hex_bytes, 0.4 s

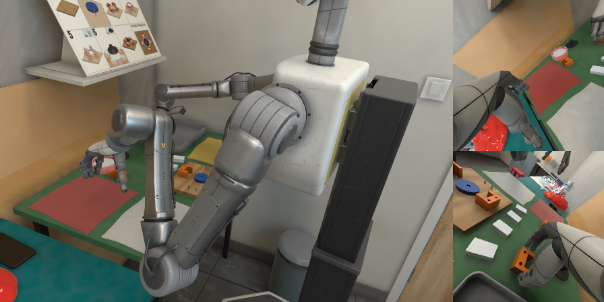R -236 658 1222, 0 100 0, -30 0 -95, 61, tips 12 12 134, 25 89 136, 7 89 136, -11 43 71. L -272 500 742, 0 100 0, 87 0 -50, 104, tips 9 10 133, 25 -112 135, 6 -113 135, -11 -113 131. Base. Camera 696, 5 46 89, 100 -10 0

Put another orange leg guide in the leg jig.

80680486180080080069A800800800800800800800800800800800800800800800800800800000800800800800800800800800800800800800800800800
